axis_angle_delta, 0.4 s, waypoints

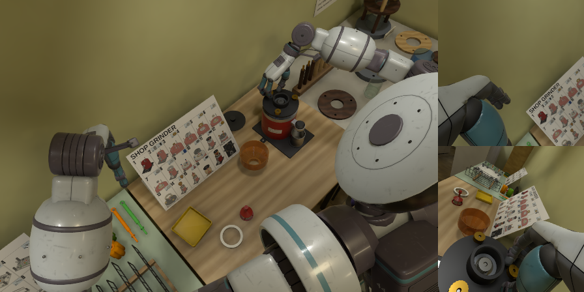R 719 -172 215, 0 4 -100, -2 100 4, 33, tips 22 34 153, 34 84 155, 10 91 156. L 513 479 511, 0 0 -100, -100 0 0, 119, tips 21 14 152, 30 -130 154, 6 -130 154. Base. Camera -3 361 1208, 51 -18 -85, -45 -89 -9

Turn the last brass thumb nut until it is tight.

right position: 0.7 3.2 -0.3; rotation: -0.44 0.73 -0.52 0.6; gripper: 2.7; thumb: 0.0 0.0 0.0; index: 0.0 -0.3 -0.1; middle: -0.1 -0.9 -0.2
left position: 0.4 0.1 -0.2; rotation: -0.19 0.98 0.03 0.2
base: 0.1 0.0 -0.1
